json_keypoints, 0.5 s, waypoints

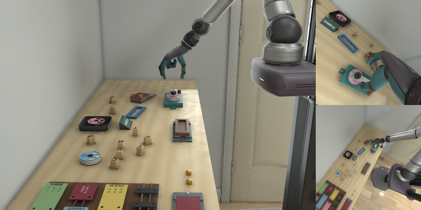R 423 -274 132, 0 0 -100, 99 -10 0, 61, tips 15 9 124, 24 84 125, 6 85 125, -10 39 64, -22 40 58. Base. Camera 580 1262 516, -5 -95 -32, -100 6 -1
{"arm": {"points": [422.3, -273.4, 251.7, 382.7, -269.5, 131.6, 462.8, -277.9, 131.9], "thumb": [14.6, 8.8, 124.1], "index": [23.9, 84.0, 125.1], "middle": [6.5, 84.6, 124.9], "ring": [-9.6, 39.2, 64.2], "little": [-21.8, 39.7, 58.1]}, "base": [0.0, 0.0, 0.000]}

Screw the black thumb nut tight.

{"arm": {"points": [422.7, -273.3, 299.5, 382.2, -269.3, 179.7, 461.9, -277.9, 179.3], "thumb": [14.7, 9.0, 124.1], "index": [23.8, 83.1, 124.9], "middle": [6.5, 83.8, 124.9], "ring": [-9.7, 39.3, 64.6], "little": [-20.8, 39.6, 59.3]}, "base": [-0.6, 0.6, 0.000]}
